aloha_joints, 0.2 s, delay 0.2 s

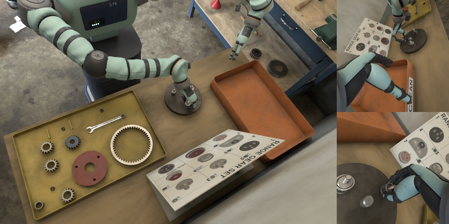R joints 100 3 -84 62 76 -77 98, 536 190 48, 2 0 -100, 97 26 2, 19, tips 13 22 105, 20 53 105, 6 53 105. L joints 59 112 -57 95 160 -70 -40, 437 461 177, 0 0 -100, -64 77 0, 81, tips 13 10 103, 18 -89 104, 3 -90 105. Torso joints 225. Base. Camera 833 -184 890, -32 29 -90, 47 88 12
[1.022, 1.949, -0.998, 1.659, 2.797, -1.223, -0.696, 1.00, 0.013, 0.010, 0.103, 0.018, -0.089, 0.104, 0.003, -0.090, 0.105, 1.748, 0.050, -1.466, 1.084, 1.335, -1.349, 1.703, 0.23, 0.013, 0.022, 0.105, 0.020, 0.053, 0.105, 0.006, 0.053, 0.105, 0.225, 0.000, 0.000, 0.000]

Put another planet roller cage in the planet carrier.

[1.022, 1.947, -0.998, 1.658, 2.796, -1.224, -0.696, 1.00, 0.013, 0.010, 0.103, 0.018, -0.089, 0.104, 0.003, -0.090, 0.105, 1.735, 0.044, -1.473, 1.074, 1.318, -1.335, 1.700, 0.16, 0.013, 0.023, 0.104, 0.020, 0.053, 0.105, 0.006, 0.052, 0.104, 0.225, 0.000, 0.000, 0.000]
